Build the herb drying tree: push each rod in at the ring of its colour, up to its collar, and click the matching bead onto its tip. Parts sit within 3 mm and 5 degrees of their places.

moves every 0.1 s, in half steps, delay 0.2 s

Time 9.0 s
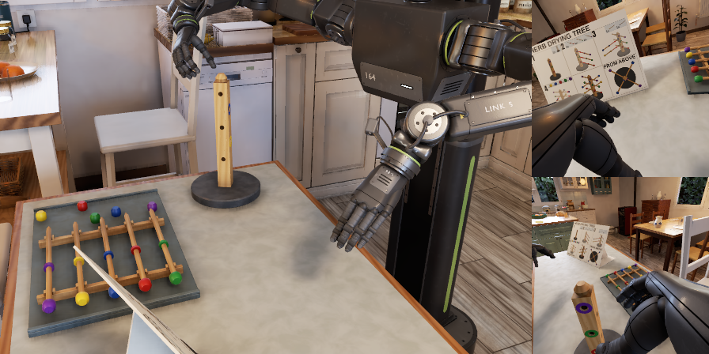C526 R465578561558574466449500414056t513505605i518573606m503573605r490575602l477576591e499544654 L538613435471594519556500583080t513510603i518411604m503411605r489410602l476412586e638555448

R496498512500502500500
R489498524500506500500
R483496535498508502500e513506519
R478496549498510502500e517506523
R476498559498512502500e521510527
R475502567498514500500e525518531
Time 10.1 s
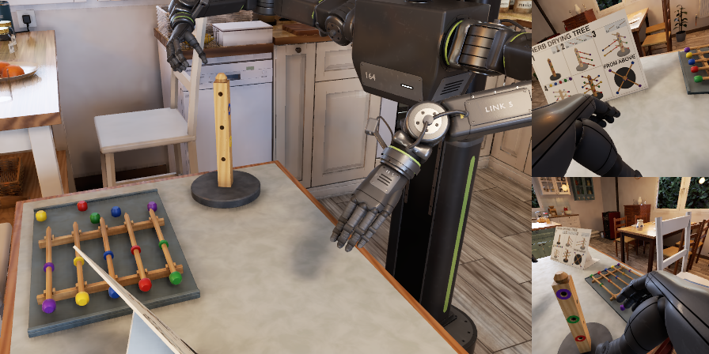C526 R456579580553572455437497422056t513505605i518573606m503573605r490575602l477576591e506553664 L538613435471594519556500583080t513510603i518411604m503411605r489410602l476412586e638555448

R499542516488498490500
R504542494486492489500
R509538468486486489500
R514534444488482492500e456474454
R519528425492476494500
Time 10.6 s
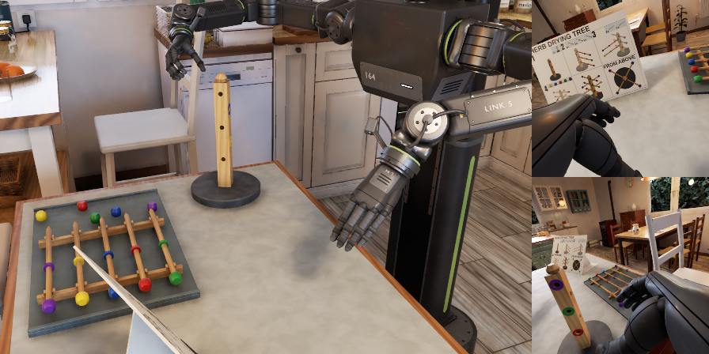C526 R455587584558563448437494422056t513505605i518573606m503573605r490575602l477576591e505553663 L538613435471594519556500583080t513510603i518411604m503410605r489410602l476412586e638555448

R523520413494470498500
R526508407496468500500
R530498403500466504500
R532490405504466508500
R531480409506466510500
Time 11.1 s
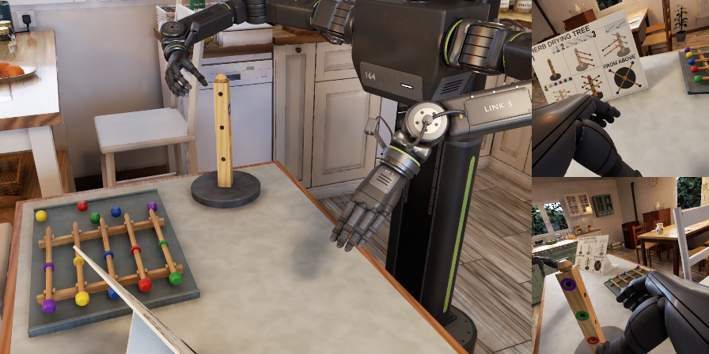C526 R459592567569559459454492411056t513505605i518573606m503573605r490575602l477576591e494555650 L538614435471594519556500583080t513510603i518411604m503411605r489410602l476412586e639557448

R529476419510468512500 Le488464496
R527476433509472514500
R522478445511476514500
R520480457511480514500
R515480467510484512500
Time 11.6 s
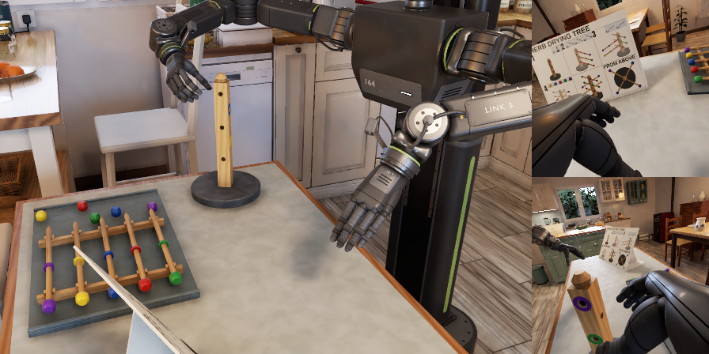C526 R465588549571567480478495403056t513505605i518573606m503573605r490575602l477576591e487549634 L538613435471594519556500583080t513510603i518411604m503411605r489410602l476412586e638554448

R511484476508490510500
R507488486504494508500
R506492494
R504496498502498502500
hold
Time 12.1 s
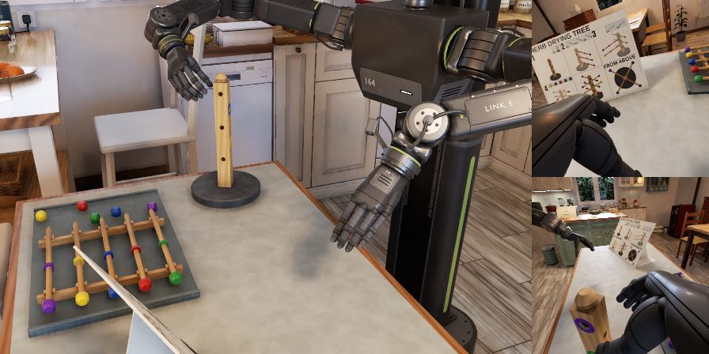C526 R468585543567574491487500401056t513505605i518573606m503573605r490575602l477576591e486545628 L538613435471594519556500583080t513510603i518411604m503411605r489410602l476412586e638554448

hold
R502500502
Le498512498
Le502528498
Le504540498
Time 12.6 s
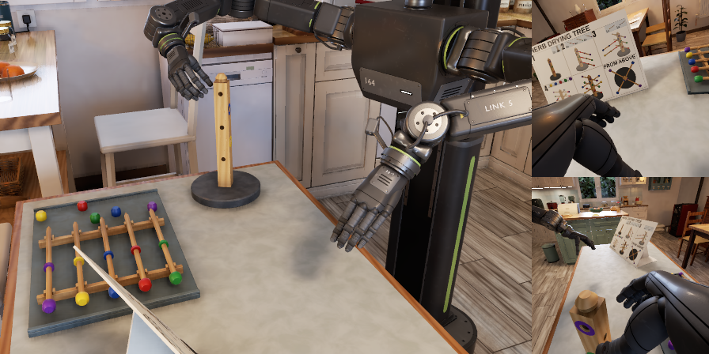C526 R468585543567574492488501401056t513505605i518573606m503573605r490575602l477576591e486545627 L538613435471594519556500583080t513510603i518411604m503411605r489410602l476412586e638555448

Le504548498
Re498504496 L502498500500500500500e504548500
Re498502498 Le502546500
Le500544502
Re498498496 Le500544502
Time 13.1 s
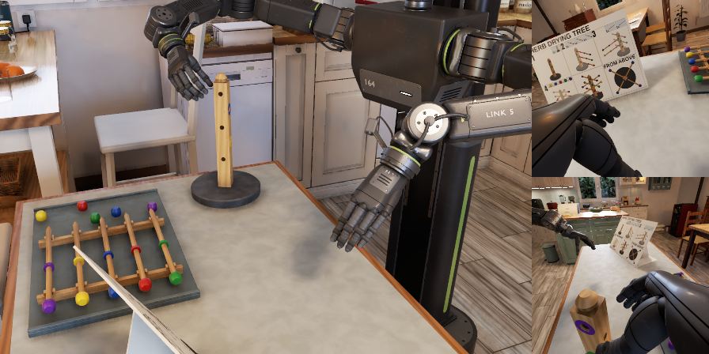C526 R468585543567574492488501401056t513505605i518573606m503573605r490575602l477576591e486546627 L538613435472594519556500583080t513510603i518411604m503410605r489410602l476412586e640564448

L500500502e500550504
Le496546504
Le496550506
Le494554508
Le492564512
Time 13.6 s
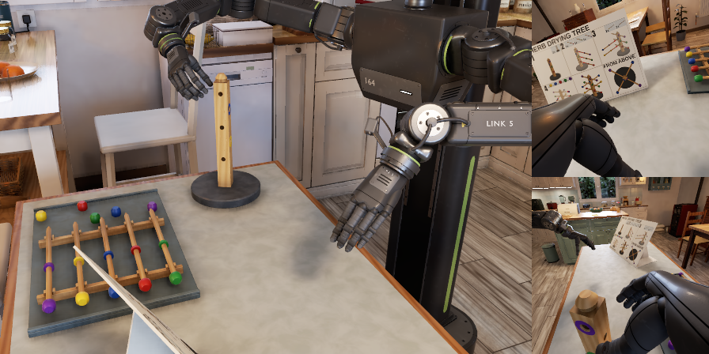C526 R468585543567574492488500401056t513505605i518573606m503573605r490575602l477576591e486545627 L538614435472594519556500583080t513510603i518411604m503411605r489410602l476412586e640574449

L502498502e489568514
Le483574517
Le477584523
Le469596531
Le456604540
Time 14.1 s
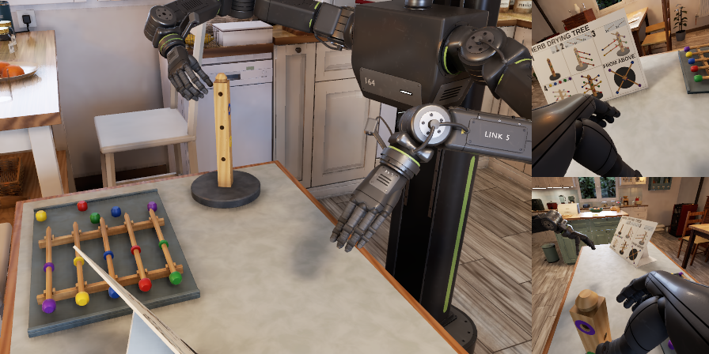C526 R468585543567574492488501401056t513505605i518573606m503573605r490575602l477576591e486545627 L538613435472594519556500583080t513510603i518411604m503410605r489410602l476412586e638589452

Le457588538
hold
hold
hold
hold
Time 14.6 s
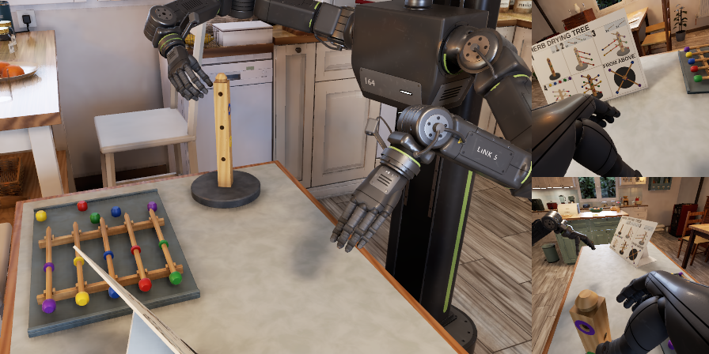C526 R468585543567574492488501401056t513505605i518573606m503573605r490575602l477576591e486545627 L538614435471594520556500583080t513510603i518411604m503410605r489410602l476412586e632604458

R499520530494514500500e508506540 Le500488504
R498540560488528498500
R495556584482540497500 L502498502
R497560590482542497500e546542610
R495560588482542497500e554538602
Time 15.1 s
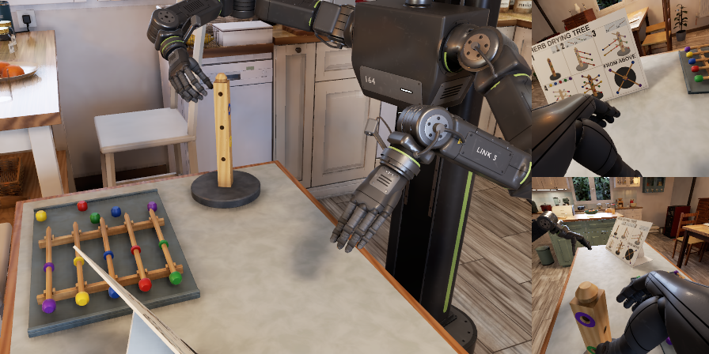C526 R467589549566573483478497402056t513505605i518573606m503573605r490575602l477576591e489548639 L538614435471594519556500583080t513510603i518411604m503410605r489410602l476412586e633603459

R495558584482540497500e555536588
R495558582480540497500e559546582
R497560580480538495500e561556576
R499550570484534495500
R500530546490522498500
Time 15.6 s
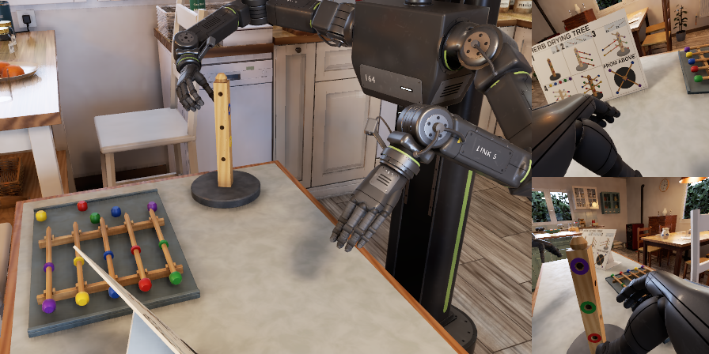C526 R465602566557567452449484416056t513505605i518573606m503573605r490575602l477576591e502558660 L538613435471594519556500583080t513510603i518411604m503410605r489410602l476412586e633603459

hold
R502502504
hold
hold
hold
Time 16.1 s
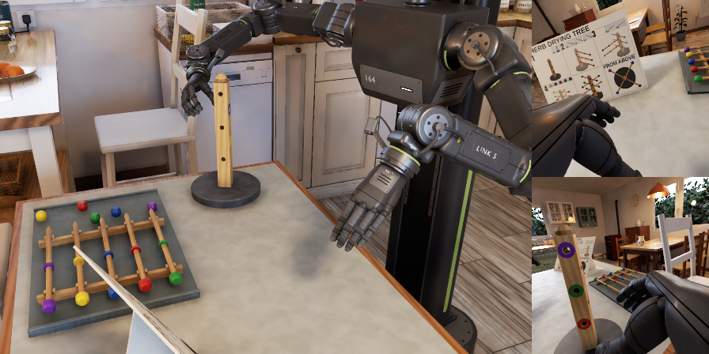C526 R465608574551563442438480424056t513505605i518573606m503573605r490575602l477576591e507563665 L538613435471594519556500583080t513510603i518411604m503410605r489410602l476412586e632603459

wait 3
R504496500
hold
hold
R502498500
hold
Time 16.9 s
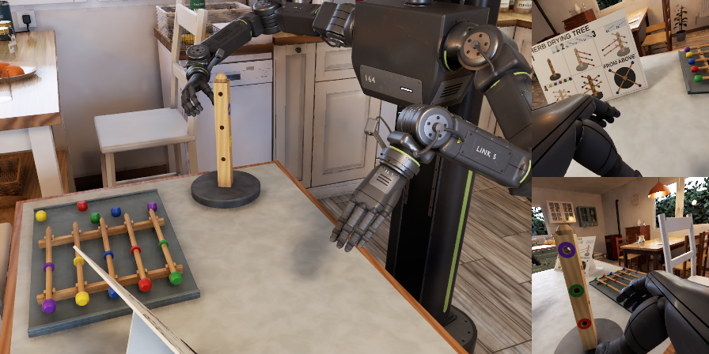C526 R465607574551563442438480424056t513505605i518573606m503573605r490575602l477576591e507563665 L538613435471594519556500583080t513510603i518411604m503410605r489410602l476412586e632603459

hold
R538528507498508510500
R572556511495518522500e578572551
R594578512491524530500e610610558
R590582501487524532500e617628540
R557586478481518531500e592646502
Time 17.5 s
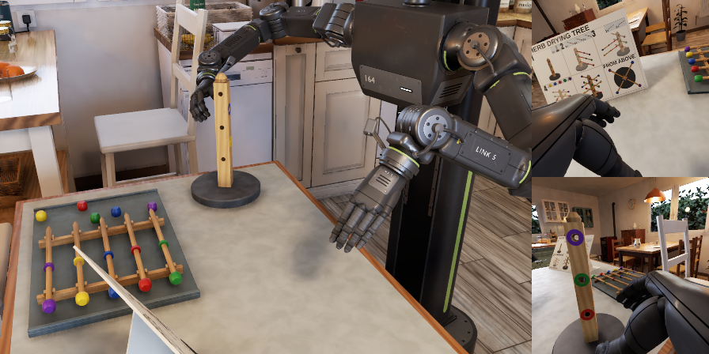C526 R473616575540566436434472430056t513505605i518573606m503573605r490575602l477576591e518573672 L538613435471594519556500583080t513510603i518411604m503410605r489410602l476412586e632603459

R516584455479510527500e557652464
R467562433479498519500e499636430
R433536425484486511500e449598410
R417496423492476502500e405546408
R421466425502468496500e385502414
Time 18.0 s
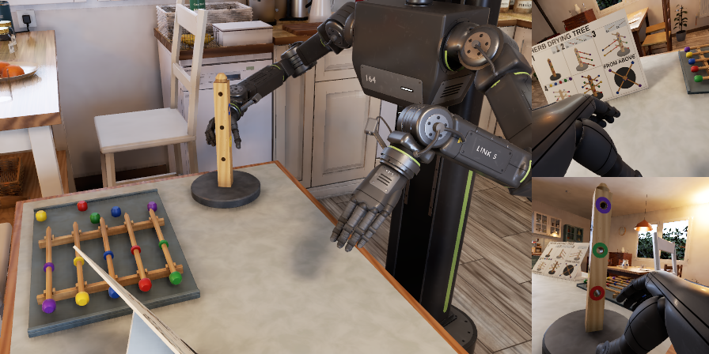C526 R475631565525561425438451439056t513505605i518573606m503573605r490575602l477576591e527603664 L538613435471594519556500583080t513510603i518411604m503411605r489410602l476412586e632603459

R440438436514466493500
R460424448522466493500
R479414461528468491500
R493412468530470491500
R503412472532472491500
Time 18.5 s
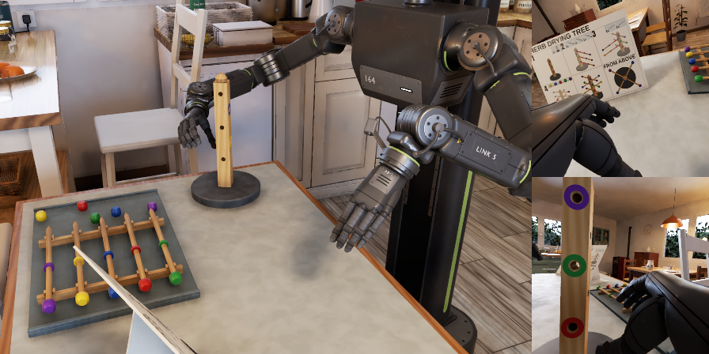C526 R464620550546566440454460421056t513505605i518573606m503573605r490575602l477576591e505599648 L538613435471594519556500583080t513510603i518411604m503410605r489410602l476412586e632603459

R509412474534474491500
R515410477534474491500e446448444
R519410477534474491500e448444440
R523410479532474491500e450436438
R525414481532476493500e456434440
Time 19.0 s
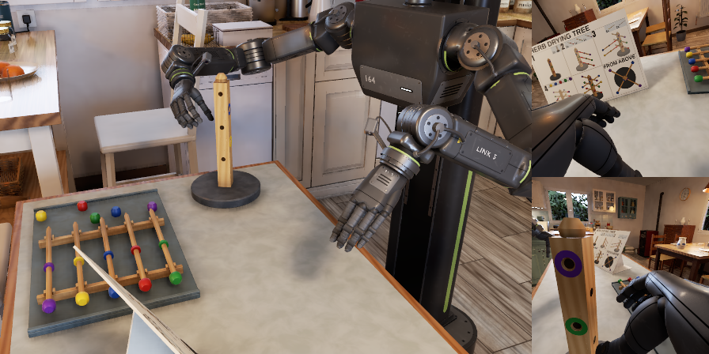C526 R466601545560574469470485406056t513505605i518573606m503573605r490575602l477576591e492587637 L538613435471594519556500583080t513510603i518411604m503411605r489410602l476412586e632603459

R519438487522482495500e472450457
hold
hold
R502498502
hold
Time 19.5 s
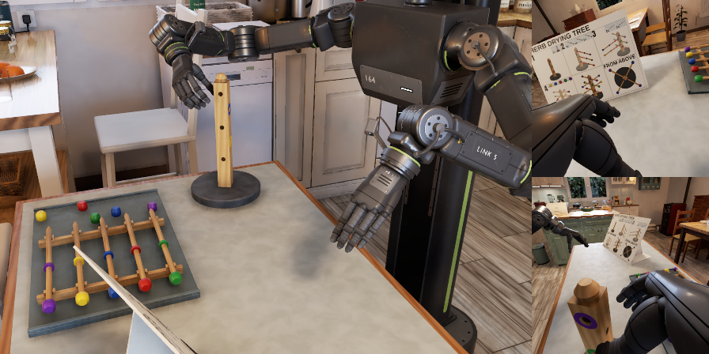C526 R469590543566574488481501402056t513505605i518573606m503573605r490575602l477576591e486578629 L538613435471594519556500583080t513510603i518411604m503410605r489410602l476412586e633603459

R506500500t500502500i500499500m500497500r500497500l500495501e502492500 Le500490504
R520510497500494500500t500504500i500497500m500495500r500495500l500494501e502490502
R538522495500490500500e504490510
R544530496500488500500t500504500i500497500r500496500e502492510
R538524495498490500500t500504500i500499500r500498500e502492510
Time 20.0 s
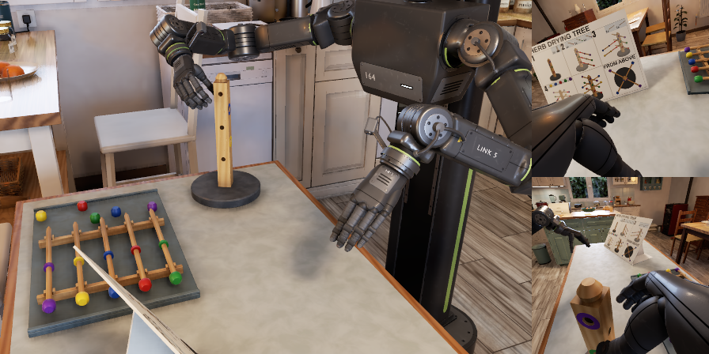C526 R472592543566574490484501401050t513508605i518571606m503569605r490570602l477570592e487577630 L538613435471594519556500583080t513510603i518411604m503411605r489410602l476412586e633602459

R524514499t501519497i500491499m500494499
R512506500500498500500t500502500i500499500m500499500
Rt500497500m500501500
Rt499491501i500503500
Rt500495500
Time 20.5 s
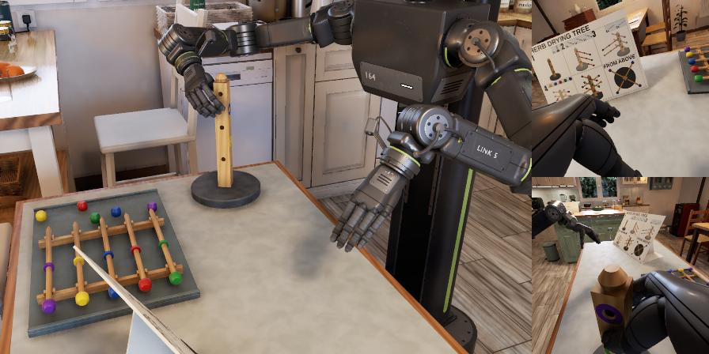C526 R477595542566574492488500401039t513515604i518567606m503567605r490569602l477570592e487575632 L538613435471594519556500583080t513510603i518411604m503411605r489410602l476412586e633602459

Rt500503500i500497500m500497500r500497500l500498500
R502498502t500510500i500492500m500491500r500492500l500493500
Rt500512500i500488500m500488500r500488500l500489500
Rt500512500i500487500m500488500r500488500l500490500
Rt500506500i500489500m500493500r500490500l500492500
Rt501513497i500494498m500498499r500497499l500496500
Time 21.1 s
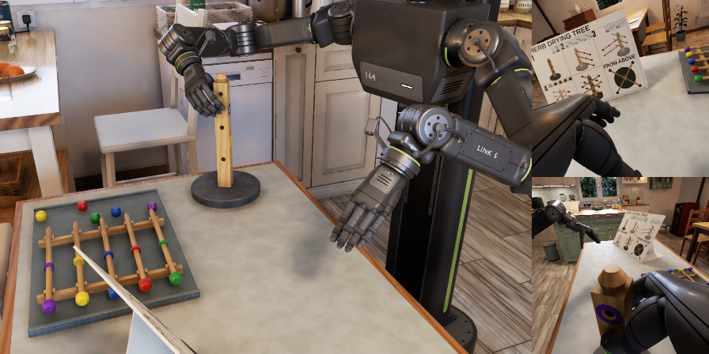C526 R477595542566574492488500401029t513518605i518560606m503560606r490560603l476562592e487575632 L538613435471594519556500583080t513510603i518411604m503411605r489410602l476412586e633602459

Rt503527490i499489495m500495497r500495498
Rt504537484i499484493m500493496r501494498
Rt504534485m500491496r501494498
Rt504535485i500479494m501488496l500497500
Ri500479493
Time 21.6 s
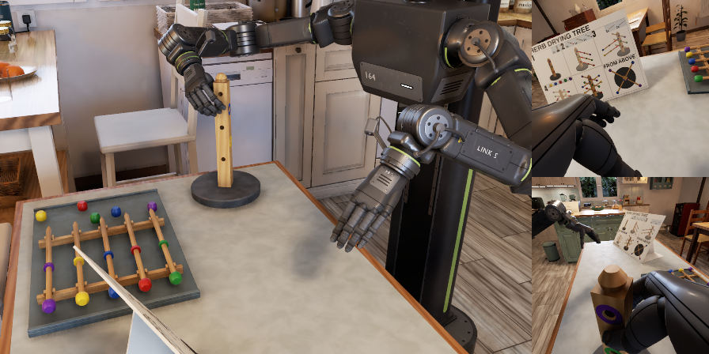C526 R477595542566574492488500401026t513521604i517559605m503560605r490559603l476556592e487576632 L538613435471594519556500583080t513510603i518411604m503410605r489410602l476412586e633602459

Rr500494498
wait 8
R502496502
R502482502
R502464502e494480496
R502448500e492468496
R504436500e492466496
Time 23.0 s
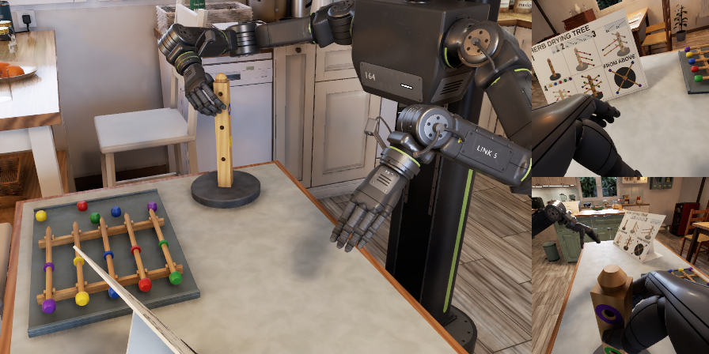C526 R477595542566574493488501401026t512520605i519559606m504559605r489559602l476553592e487575632 L538614435471594519556500583080t513510603i518411604m503410605r489410602l476412586e633602459

R504436494498504502500
R504450488498506500500
R507468478500508500500
R511486468500508500500
R516492457500508500500
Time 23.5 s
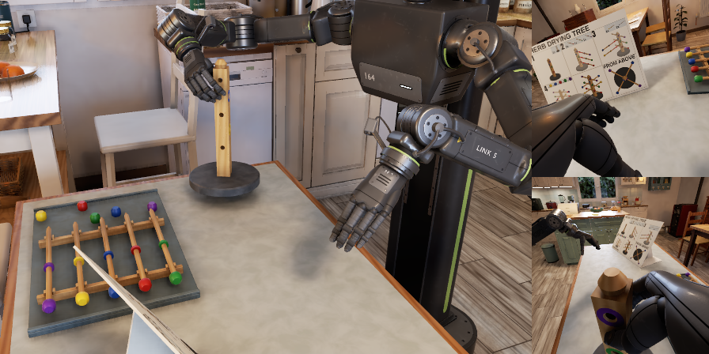C526 R477585541566574491486500401026t511520605i519558605m504559606r489560602l476553592e486570631 L538613435471594519556500583080t513510603i518411604m503410605r489410602l476412586e633602459

R520492447498510502500
R524492439498514502500
R527492429498520502500t506535484r501495499
R531492421498524500500
R533492411498526500500
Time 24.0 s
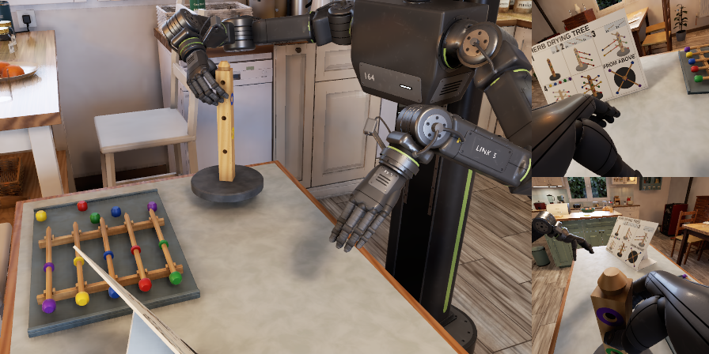C526 R481586529565575486478501402026t510520605i519558605m504559606r489560602l476553592e484571625 L538614435471594519556500583080t513510603i518411604m503410605r489410602l476412586e633602459

R536492405498526500500
R534492403498526502500
R536492403498526502500
R536492403498526502500
R536492403498528500500
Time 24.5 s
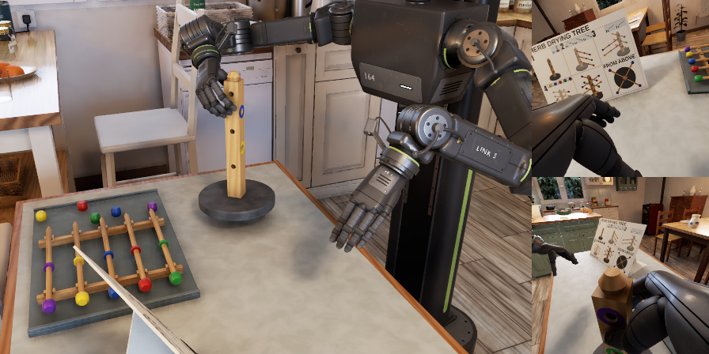C526 R487586509562574474460501408026t510520604i519558605m504560606r489561603l476553592e482571613 L538614435471594519556500583080t513510603i518411604m503410605r489410602l476412586e633602459

R536492403498528500500
R536492403498528502500
R536490403498526502500e511484408
R536490405498526502500e515482409
R536490405498526502500e522484407
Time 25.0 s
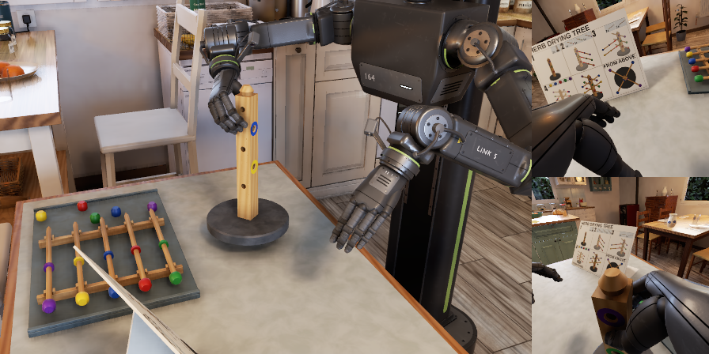C526 R495587486555574463443501418026t510520604i519558605m504560606r489561603l476553592e483568595 L538614434471594519556500583080t513510603i518411604m503410605r489410602l476412586e633602459

R536492405498528502500e530492399
R534490403498528502500e536488401
R534490405498528502500e544484398
R534490407498526502500e550480400
R533486413498524502500e556480406 Le496502500
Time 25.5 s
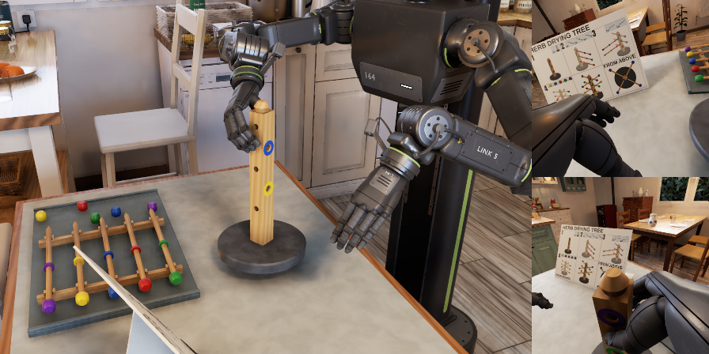C526 R502588464547575453428501430026t509520604i519558605m504560606r489561603l476553592e489566574 L538614434471594519556500583080t513510603i518411604m503410605r489410602l476412586e633602459

R531488421498520502500e557484414
R527486431498518502500e557484426
R522486441498518502500e557480432
R518486453498518502500e550472444
R513488464498518502500e546474452
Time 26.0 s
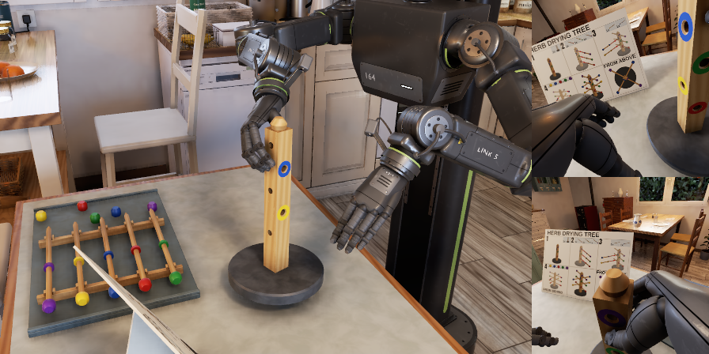C526 R509588444539575446418501442026t509520604i519558605m504560606r489561603l476553592e501562556 L538614434471594519556500583080t513510603i518411604m503410605r489410602l476412586e633601459

R509486480
hold
hold
R500488508498502502500
R500488508
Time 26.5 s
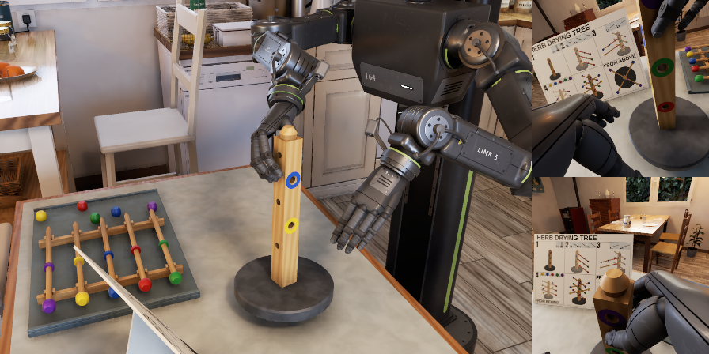C526 R511588436534574443413501450026t509520604i519558605m504560606r489561603l476553592e507559550 L538614434471594519556500583080t513510603i518411604m503410605r489410602l476412586e633602459

hold
hold
hold
hold
R502486510
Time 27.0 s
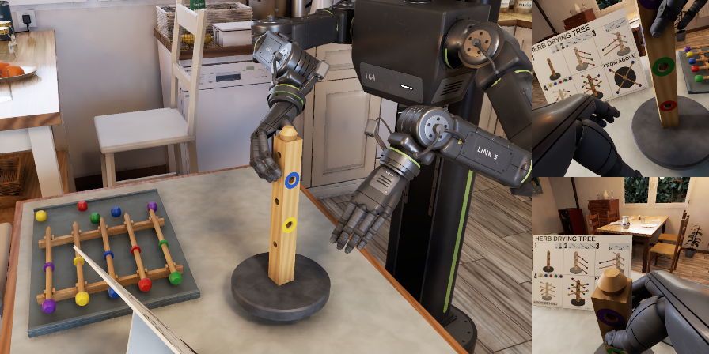C526 R511588436533574442413500451026t509520604i519558605m504560606r489561603l476553592e507559550 L538614434471594519556500583080t513510603i518411604m503410605r489410602l476412586e633602459

R501486514
hold
R500486512
hold
hold
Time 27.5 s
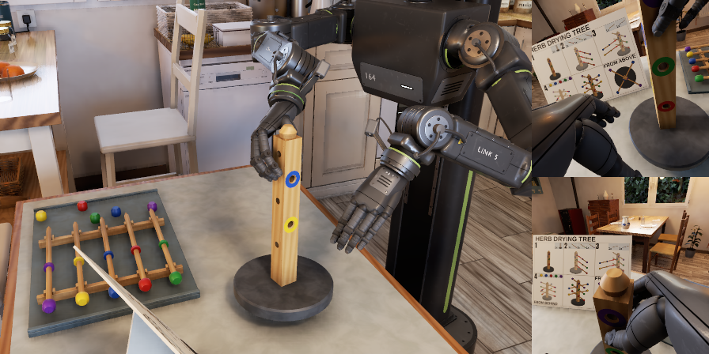C526 R511588437533574442413500451026t509520604i519558605m504560606r489561603l476553592e507559551 L538614434471594519556500583080t513510603i518411604m503410605r489410602l476412586e633602459

hold
R504488500
R506488494
hold
hold
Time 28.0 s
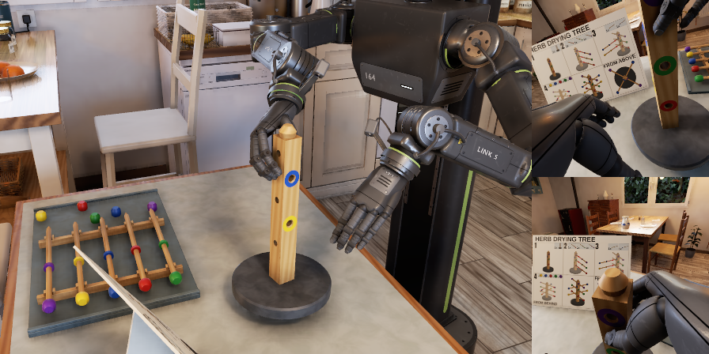C526 R511588437533574442413500451026t509520604i519558605m504560606r489561603l476553592e508559550 L538614434471594519556500583080t513510603i518411604m503410605r489410602l476412586e633602459

hold
hold
hold
hold
R502498506502504500500
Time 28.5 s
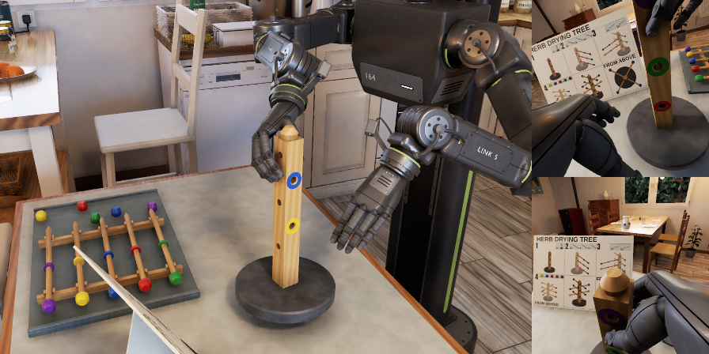C526 R512588435533574442413500451026t509520604i519558605m504560606r489561603l476553592e508559549 L538614434471594519556500583080t513510603i518411604m503411605r489410602l476412586e633602459

R502508506504506500500
R504516506506510498500
R504516508504510498500
R504514508502508498500
R502512510
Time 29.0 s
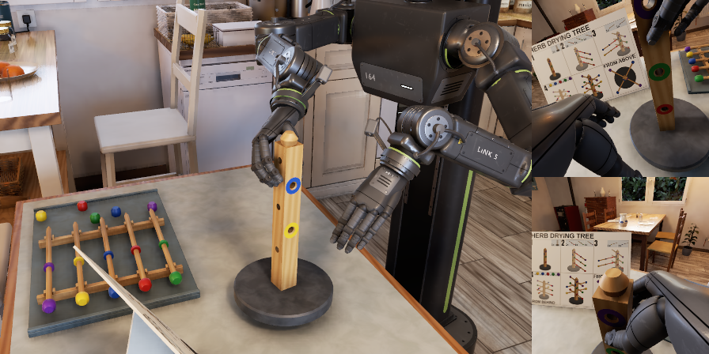C526 R512591435532576443411503454026t509520604i519558605m504560606r489561603l476553592e510561548 L538614434471594519556500583080t513510603i518411604m503410605r489410602l476412586e633602459

hold
hold
hold
hold
R502502504t504527490i498485495m500491497r500495499
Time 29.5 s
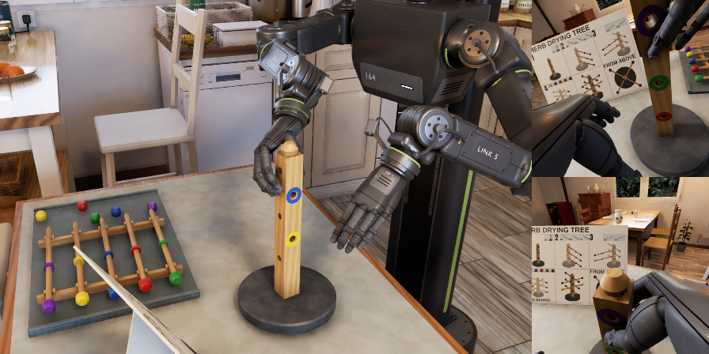C526 R512594435531576442410503456026t510521604i519558605m504560606r489561603l476553592e510562547 L538614434471594519556500583080t513510603i518411604m503411605r489410602l476412586e633602459

Rt501510498i499495499m500497499r500498500
R502500506502500500500t500499500i500501500m500501500r500501500l500501500
Rt500498500m500501500r500501500l500502500
Rt499498500i501501500m500501500r500502500l500503500
Rt499497500i500501500m500501500r500502500l500503500
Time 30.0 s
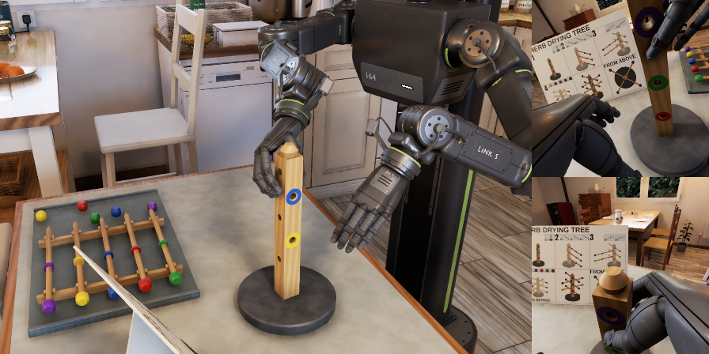C526 R512595435531576443410503456030t510519604i519562606m504563606r489563603l476554592e511562547 L538614434471594519556500583080t513510603i518411604m503410605r489410602l476412586e633602459

Rt500493499i500504499m500504499r500505500l500507500
Rt501490500i499510499m500510499r500509499l500514500
Rt502487500i499515499m500514498r500512499l499516500
Rt502491500i499509500m500509499r500508499l501512500
Ri499503500m500502500r500503500
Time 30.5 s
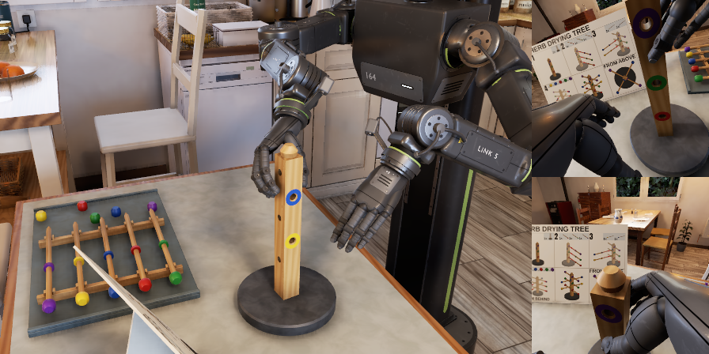C526 R512595436531576443410504456050t511510604i518571605m504572606r489572602l476568593e511562547 L538614435471594519556500583080t513510603i518411604m503410605r489410602l476412586e633602459

Rt501499500i500498500r500499500l501503499
Ri500498500
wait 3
R500492508
R491466524
R480438541e461466533 Le496500500
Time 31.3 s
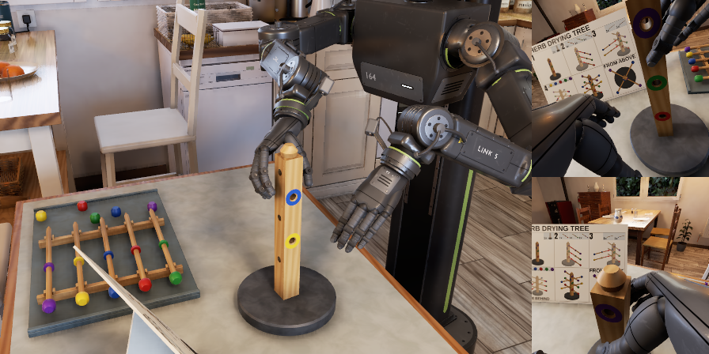C526 R512595436531576443410504456057t512505604i518574605m504574606r489574602l477574592e511562547 L538614435471594519556500583080t513510603i518411604m503411605r489410602l476412586e633602459

R472416557e452452542
R472414559
R480438543
hold
hold
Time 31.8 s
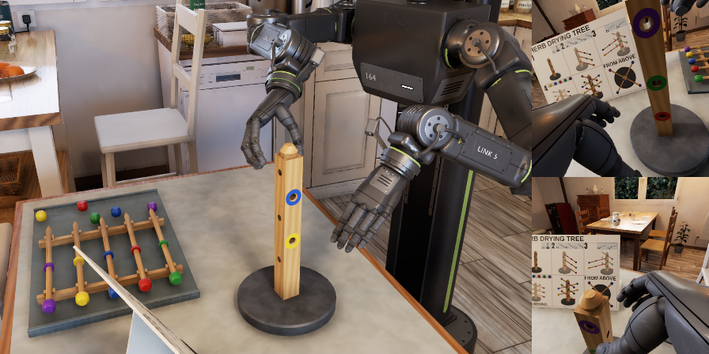C526 R507581444530576443410503457057t512505604i518574605m504574606r489574602l477574592e502554555 L538614435471594519556500583080t513510603i518411604m503410605r489410602l476412586e633602459

hold
hold
hold
hold
hold
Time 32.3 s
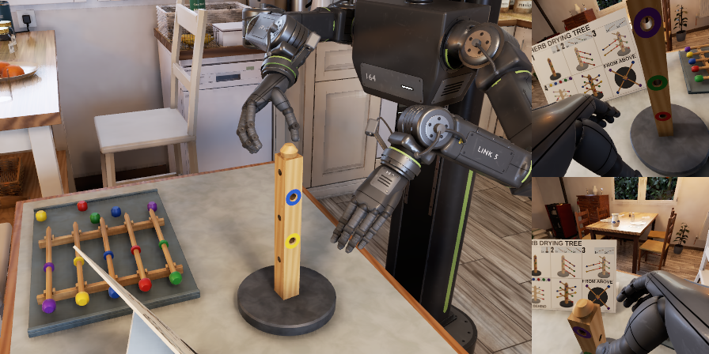C526 R507579446531576443410504456057t512505604i518574605m504574606r489574602l477574592e501554556 L538614434471594519556500583080t513510603i518411604m503410605r489410602l476412586e633602459

R498500502
hold
R500500502
hold
hold
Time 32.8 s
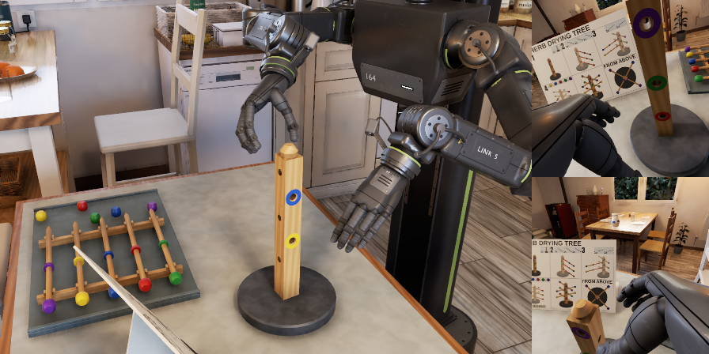C526 R506579445531576443410504456057t512505604i518574605m504574606r489574602l477574592e502554556 L538614435471594519556500583080t513510603i518411604m503411605r489410602l476412586e633602459

Ri499501500m499499500
Rt500496501i498505501m499489497r500494499l500501500
Rt500491500i497510500m500471483r501477492l502486501
Rt500487499i496513499m502466468r502462472l505464490
Rt501488498i497510498m502474465r502467460l505460471
Rr502482466l503474459
Rt500496499l501493468
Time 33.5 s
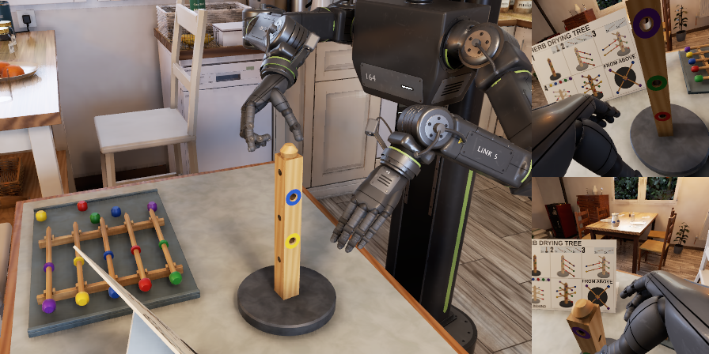C526 R507579445531576443410504456058t512493604i514587604m505539577r491537577l482540583e502554556 L538614435471594519556500583080t513510603i518411604m503410605r489410602l476412586e633602459

Rm500499495l500500486
Rm500500496r500500495l500501495
R506482496498492500500t500511501i500495501m500501496r500501496
R517454483494476502500t500517501i499489501l500501498e512476488
R525430473490462502500t500516501i499489501e519464483
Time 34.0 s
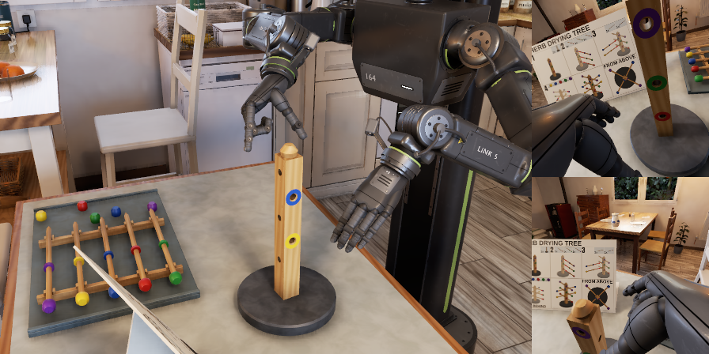C526 R507579445531576443410504456059t513491603i513588604m505536563r492533557l482532551e502554556 L538614435471594519556500583080t513510603i518411604m503411605r489410602l476412586e633602459

R527422469490456502500t500513500i500488500e525462483
R521428475490454504500t500513500i500487500e525476483
R511438484490454504500t500506500i500488500e523482481
R498452496490454506500t500504500i500494500e517490485
R486466507490454508500t500502500i500495500e510496488
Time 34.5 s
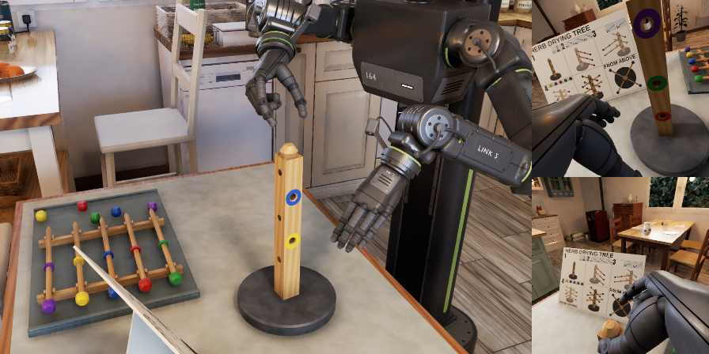C526 R512564439547574451429499430027t513513604i513568605m505537562r492534556l482533550e506547552 L538614435471594519556500583080t513510603i518411604m503410605r489410602l476412586e633602459

R471488523492454510500e500508498
R450512542494454512500t500499500i500499500
R434538560493458514500t501509499i501490499m500500499r500500499l500500499
R421558573495464514500t500501500i500499500m500500501l501500500
R417570579497474514500t501509499i501491499m500500499l500500499
